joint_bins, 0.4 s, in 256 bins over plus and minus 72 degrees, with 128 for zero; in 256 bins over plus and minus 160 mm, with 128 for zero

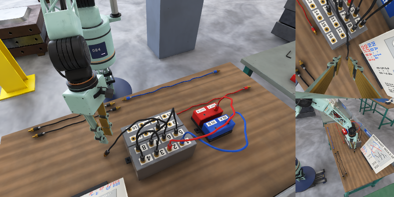R joints 10 48 87 5 35 -65, 954 -137 131, 18 2 -98, 77 -63 13, 30. Torso joints 153. Base. Camera 1355 -116 721, -63 26 -73, 41 91 -3

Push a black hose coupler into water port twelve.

129 132 125 130 127 120 43 128 128 128 128
